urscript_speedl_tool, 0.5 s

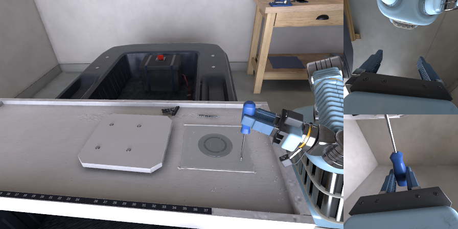R 175 350 457, -89 -19 41, -42 1 -91, 29. L 799 337 517, 0 100 0, 99 0 -13, 94. Camera 1298, -4 59 81, 100 7 0

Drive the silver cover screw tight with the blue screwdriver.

speedl(in_tool([0.000, -0.001, 0.000, 0.19, 0.00, -0.03]), a=5) # right
rq_move(255) # right
speedl(in_tool([0.000, 0.000, 0.000, 0.00, 0.00, 0.00]), a=5) # left
rq_move(0) # left
